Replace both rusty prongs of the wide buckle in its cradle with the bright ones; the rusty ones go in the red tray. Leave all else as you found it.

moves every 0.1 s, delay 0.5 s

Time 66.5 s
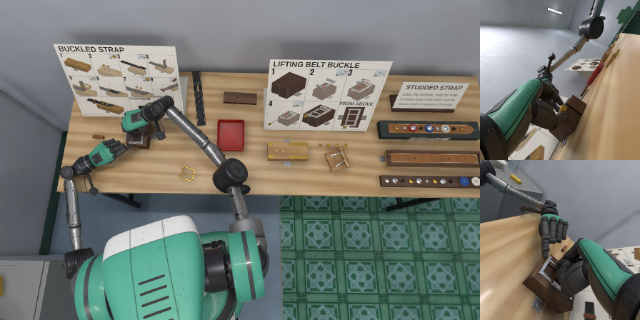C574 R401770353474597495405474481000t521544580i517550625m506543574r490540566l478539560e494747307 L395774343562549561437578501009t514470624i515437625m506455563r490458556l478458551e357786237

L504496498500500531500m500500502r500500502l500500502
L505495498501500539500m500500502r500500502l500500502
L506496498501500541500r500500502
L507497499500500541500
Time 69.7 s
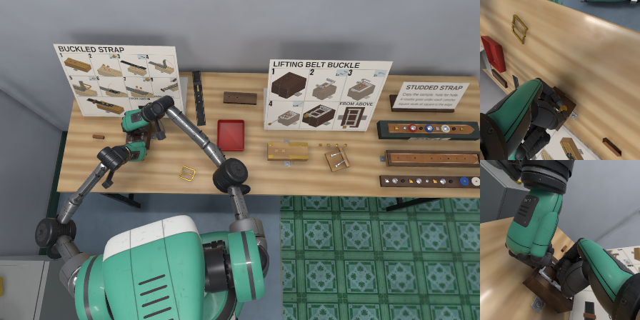C574 R401770353474597495405474481000t521544580i517550625m506543574r490540566l478539560e494747307 L397774343463569562412452501001t515465623i516442624m507457570r490460562l479461556e345761257

L493503501499500459500t503485495i503513495m500499498
L494504501499500459500i503514494m500499498r500499499l500499499
L495505500500500459500t503481493i502519492l500499499
L496505500500500468500t503478491i502522490r499499499
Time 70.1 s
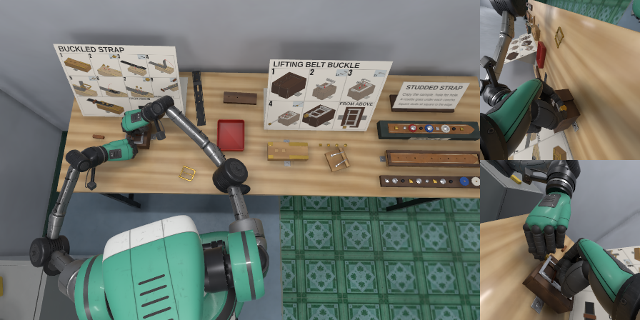C574 R401770353474597495405474481000t521544580i517550625m506543574r490540566l478539560e494747307 L396773343508579561400509501001t515465623i516441624m507456566r490460559l479460553e342768243

L498503500500500483500t504472487i505527487r499499499
Ri499504500 Lr500498499
Lt505472487i506528486
Lt505472488i505528487r500499500
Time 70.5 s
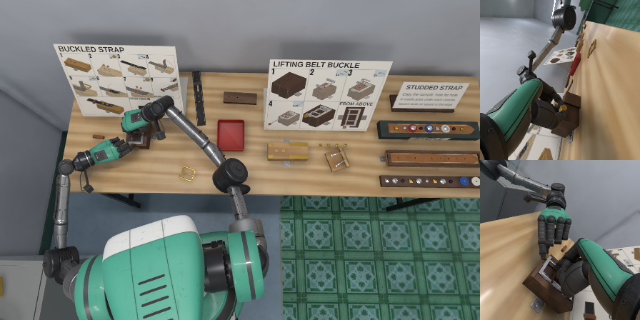C574 R401770353474597495405474481000t521544580i517550625m506543574r490540566l478539560e494747307 L395774343550562561422562501002t515465623i517440624m507455563r490459557l478459551e352782237

Lt502486495i502515495
Lt500500499i499500500r500501500
Lt500501500i500499500
Lt500501500i500499500
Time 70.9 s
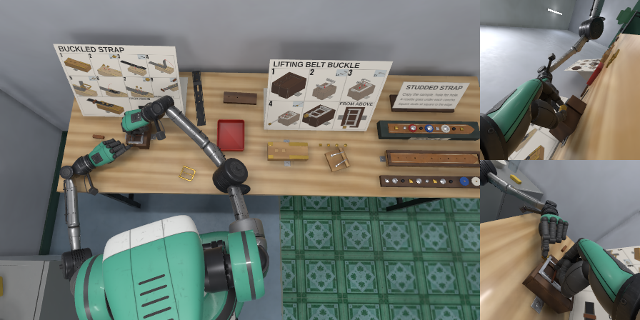C574 R401770353474597495405474481000t521544580i517550625m506543574r490540566l478539560e494747307 L395774343562549561437578501001t515464623i516440624m507455563r490457556l478459551e356785237

Ri499504501 Lt500502500i500499499
Lt500502500i500498500
Ri499506501 Lt500503500i500497500
Ri499505501 Lt500503500m500500501
Lt501505500m500501505r500502503l500501503
Lt501504501i500499501m500501506r500502506
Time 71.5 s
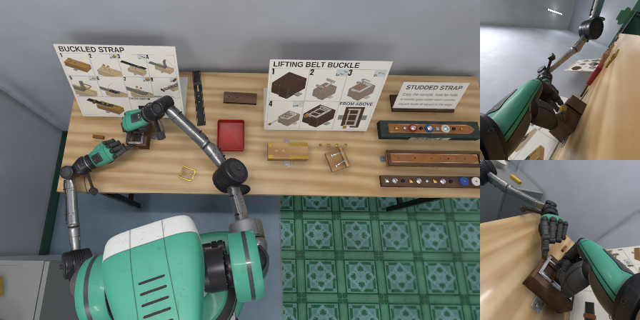C574 R401770353474597495405474481000t521544580i517550625m506543574r490540566l478539560e494747307 L395774343562549561437578501005t514467623i515437624m507455563r490458556l478459551e356785237

L501499500500500508500t501503501i500498501m499500506r500501505l501502506
L503497499500500524500t500502501m499500502r500500503l500500504
L505495498500500536500m500500502r500500502l500500502
L505496497501500541500m500500502r500500502l500500502
L506497498501500541500r500500502
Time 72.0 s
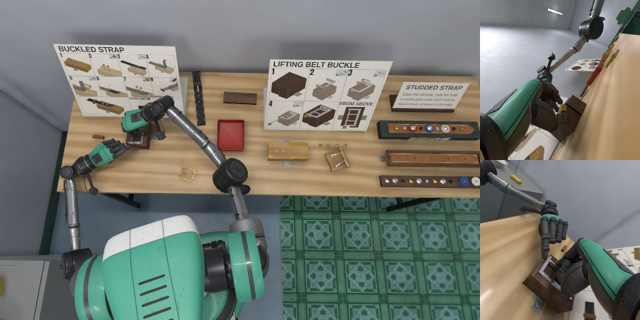C574 R401770353474597495405474481000t521544580i517550625m506543574r490540566l478539560e494747307 L395774343562550561436577501012t515473624i515434625m507457568r490460560l478460554e356785237

L507497499501500541500m500500502r500500502
L507498500501500540500m500500502r500500502l501500501
L506501500500500541500m500500502r500500502
L506505502500500541500i499499500m500500502l500500501
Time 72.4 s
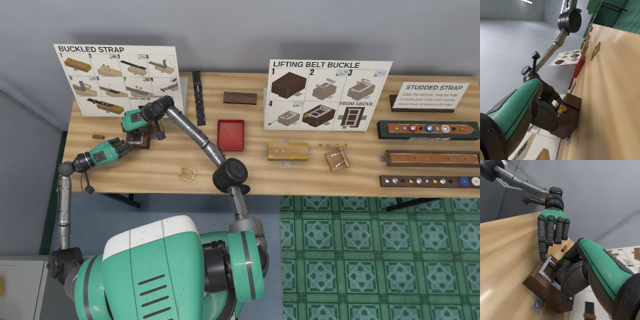C574 R401770353474597495405474481000t521544580i517550625m506543574r490540566l478539560e494747307 L395774342530573561407537502014t515474624i516432626m506456571r490460563l478460558e346775239

L507503503501500540500i499500500
Ri499504501 L507502502501500540500
L507502502501500541500i500498500
L506502502501500532500i500498500
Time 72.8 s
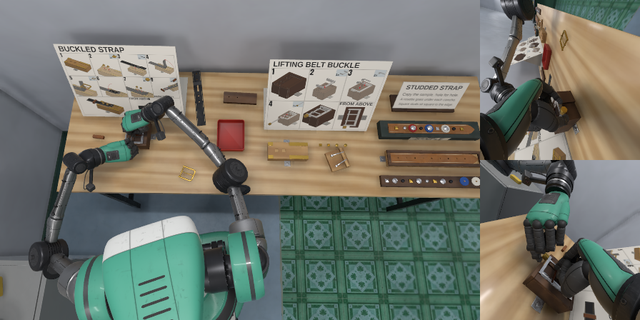C574 R401770353474597496405474481000t521544580i517551625m506543574r490540566l478539560e494747307 L397773342491578562401487502014t515474624i515432626m506457573r490460565l479461559e342763248

Ri499503500 L503501501500500517500
hold
hold
L501501500500500499500
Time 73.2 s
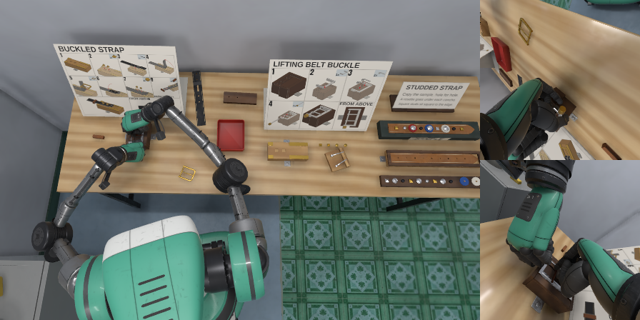C574 R401770353474597496405474481000t521544580i517551625m506543574r490540566l478539560e494747307 L397774343450560562424435501014t515474624i515433625m506457574r490460566l478461559e348758264

hold
Ri499503500 Li500501500
hold
Lt501497500i500502500
